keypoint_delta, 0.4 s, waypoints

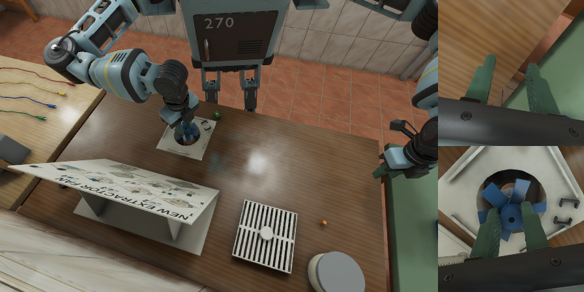R -131 578 400, -1 100 0, 68 1 73, 25. L 463 595 236, 0 100 0, 100 0 3, 36. Base. Camera 668, -3 87 49, 100 3 0

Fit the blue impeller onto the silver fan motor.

R500503500517500518483500482
